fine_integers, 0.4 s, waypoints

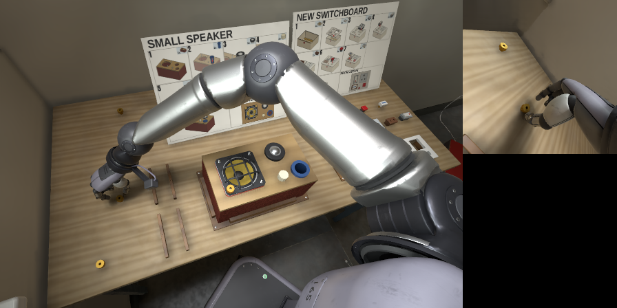R 567 23 47, 0 0 -100, 50 87 0, 19, tips 13 18 104, 13 61 106, 5 37 62, -9 34 55. Base. Camera 245 67 630, 23 -47 -85, -82 -57 9
56704,2333,4703,8107,30339,27,1856,1254,1754,10422,1307,6086,10552,510,3655,6202,-867,3381,5494,0,0,0

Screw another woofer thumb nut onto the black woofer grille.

56842,2523,1876,8050,30348,-23,1867,1241,1802,10425,1302,6070,10548,505,3672,6211,-868,3388,5472,-15,10,-1
